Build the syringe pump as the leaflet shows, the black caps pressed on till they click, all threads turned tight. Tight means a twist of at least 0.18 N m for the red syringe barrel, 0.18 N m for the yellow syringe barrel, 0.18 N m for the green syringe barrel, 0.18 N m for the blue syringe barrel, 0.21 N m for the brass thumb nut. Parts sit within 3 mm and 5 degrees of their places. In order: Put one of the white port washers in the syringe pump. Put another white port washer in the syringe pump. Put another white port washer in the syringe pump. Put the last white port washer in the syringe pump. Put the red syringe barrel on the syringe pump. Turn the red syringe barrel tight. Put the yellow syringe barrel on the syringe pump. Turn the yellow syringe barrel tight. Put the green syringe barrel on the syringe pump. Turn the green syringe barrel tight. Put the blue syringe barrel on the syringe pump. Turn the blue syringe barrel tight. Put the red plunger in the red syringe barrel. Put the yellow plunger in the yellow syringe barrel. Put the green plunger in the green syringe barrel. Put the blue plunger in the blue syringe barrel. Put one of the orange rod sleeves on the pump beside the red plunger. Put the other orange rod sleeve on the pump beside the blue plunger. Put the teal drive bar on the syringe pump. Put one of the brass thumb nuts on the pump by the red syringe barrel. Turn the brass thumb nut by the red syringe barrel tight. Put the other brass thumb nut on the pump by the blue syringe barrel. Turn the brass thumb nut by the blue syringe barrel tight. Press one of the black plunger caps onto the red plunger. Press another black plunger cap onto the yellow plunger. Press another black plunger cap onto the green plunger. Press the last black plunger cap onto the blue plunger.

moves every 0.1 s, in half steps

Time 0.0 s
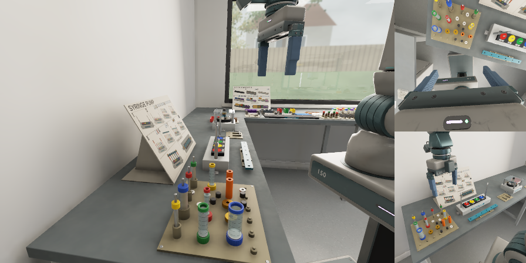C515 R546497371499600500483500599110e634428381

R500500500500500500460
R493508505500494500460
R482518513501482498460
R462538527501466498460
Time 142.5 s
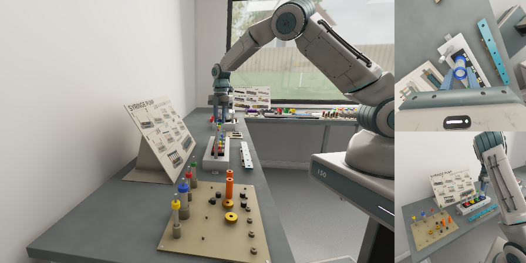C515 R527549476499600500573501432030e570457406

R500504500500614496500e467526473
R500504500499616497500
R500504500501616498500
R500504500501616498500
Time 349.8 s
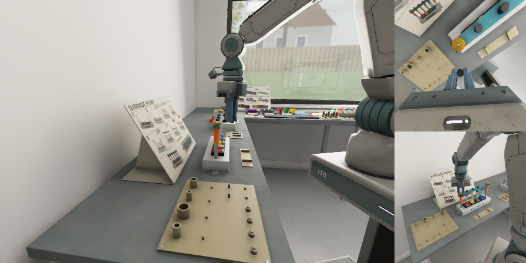C515 R528532413500600499566501575015e602434383

R494488613500472500500
R495500614500472500500
R497500614500470500500
R497500614502470501500
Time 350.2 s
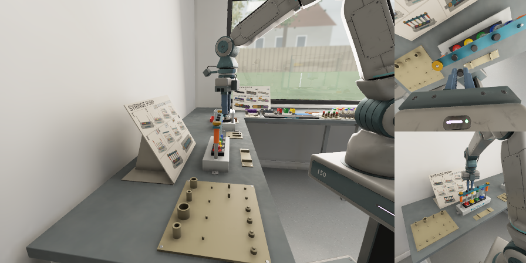C515 R527531436500600499549501587015e594437391

R496500616502472501500
R496502616500472500500
R497502614500472500500
R497500607500472500500
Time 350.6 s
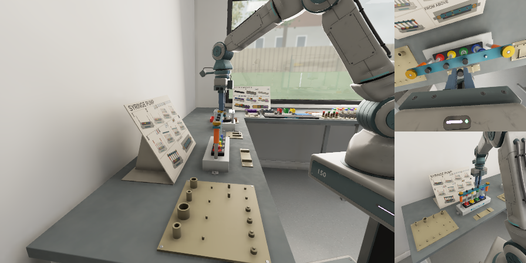C515 R527531460500600499530501595015e587443403

R496500596502476501500
R497504569502482501500
R499508543502490501500
R501506519
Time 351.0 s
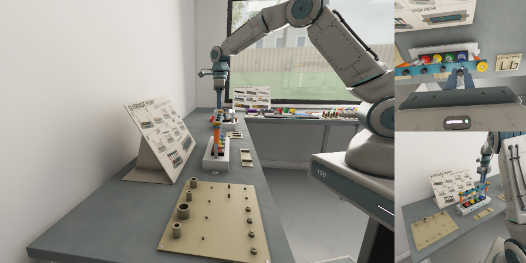C515 R526532475500600500518500598015e583449412

R500502504500498500500
hold
hold
R501510498
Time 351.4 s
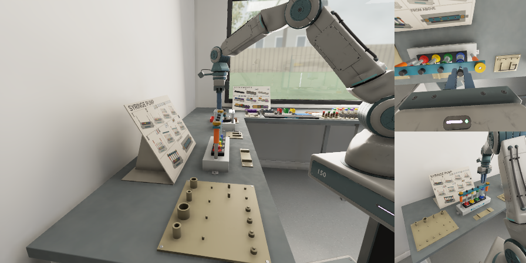C515 R526532476500600500517500599015e582449412

R501518498
R501520498
R501516498
R500514500
